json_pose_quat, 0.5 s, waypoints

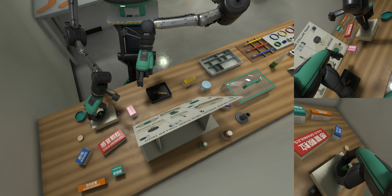R 524 -166 876, 1 1 -100, 75 -66 0, 34, tips 15 21 124, 24 71 125, 6 70 125, -10 42 56, -22 42 51. L 349 53 968, -1 1 -100, -98 19 2, 96, tips 15 13 123, 24 -106 124, 7 -106 125, -10 -40 66, -22 -39 59. Base. Camera 764 99 1517, -46 -4 -89, 0 100 -4
{"right": {"position": [0.524, -0.166, 0.876], "rotation": [0.001, -0.912, -0.411, -0.006], "gripper": 0.034, "thumb": [0.015, 0.021, 0.124], "index": [0.024, 0.071, 0.125], "middle": [0.006, 0.070, 0.125], "ring": [-0.010, 0.042, 0.056], "little": [-0.022, 0.042, 0.051]}, "left": {"position": [0.349, 0.053, 0.968], "rotation": [0.003, 0.638, -0.770, -0.008], "gripper": 0.096, "thumb": [0.015, 0.013, 0.123], "index": [0.024, -0.106, 0.124], "middle": [0.007, -0.106, 0.125], "ring": [-0.010, -0.040, 0.066], "little": [-0.022, -0.039, 0.059]}, "base": [0.000, 0.000, 0.000]}

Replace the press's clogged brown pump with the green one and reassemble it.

{"right": {"position": [0.523, -0.166, 0.876], "rotation": [-0.003, -0.968, -0.250, -0.003], "gripper": 0.019, "thumb": [0.018, 0.045, 0.118], "index": [0.022, 0.059, 0.122], "middle": [0.005, 0.060, 0.122], "ring": [-0.011, 0.043, 0.056]}, "left": {"position": [0.350, 0.053, 0.968], "thumb": [0.015, 0.012, 0.123], "index": [0.024, -0.105, 0.124], "middle": [0.007, -0.105, 0.125], "little": [-0.021, -0.039, 0.059]}}
